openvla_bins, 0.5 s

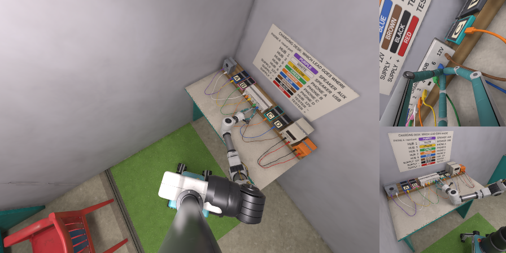R 514 -137 1216, 84 -41 37, -17 45 88, 0, tips 0 -4 201, 6 4 201, -5 3 201. Base. Camera 1142, 0 -36 -93

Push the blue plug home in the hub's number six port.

130 127 127 128 128 128 42 128 128 128 128 128 128 128 128 128 128 128 128
